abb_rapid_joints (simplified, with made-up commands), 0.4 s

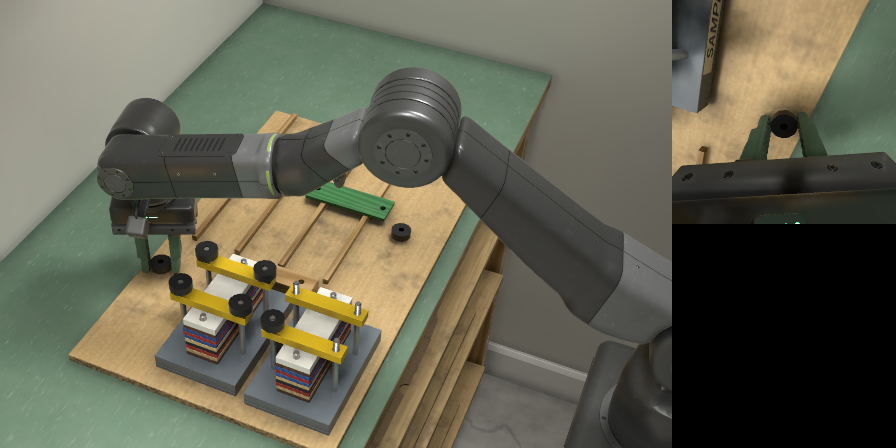R joints -11 64 37 0 78 -105, 769 76 26, 0 0 -100, 90 44 0, 31. Torso joints 412. Base. Camera 153 911 1008, 29 -69 -66, -91 -41 3
MoveAbsJ [-11.5,64.4,37.4,-0.3,78.2,-104.5], v10, fine, tool0;
g_MoveTo 30.6;
Set_torso [412.1];
Set_base [0.0,0.0,0.0];

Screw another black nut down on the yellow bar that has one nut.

MoveAbsJ [-11.4,64.0,37.0,-0.3,78.9,-104.5], v20, fine, tool0;
g_MoveTo 16.8;
Set_base [0.2,-0.1,0.0];
